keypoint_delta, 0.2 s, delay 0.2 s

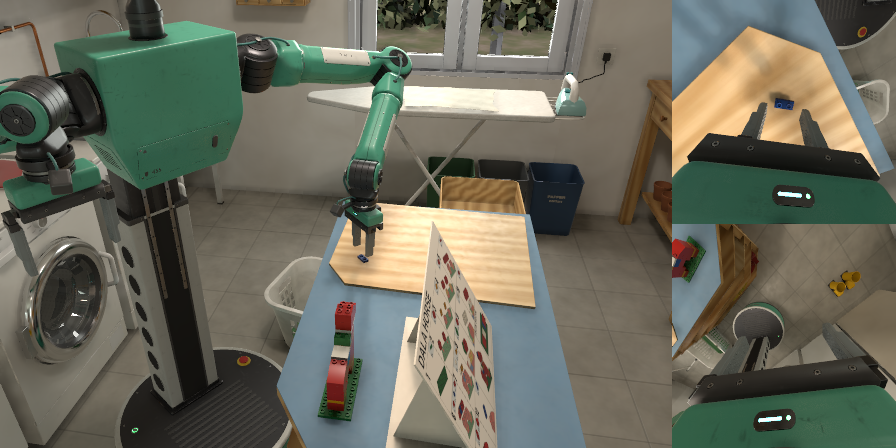R -385 427 672, 0 100 0, -71 0 -71, 110. L 58 789 1233, -1 100 1, -52 -1 86, 49. Base. Camera 840, -1 50 86, 100 2 0

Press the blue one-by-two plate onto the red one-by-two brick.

R500500500501500500501500500 L500526501501499499501499499 B500500500
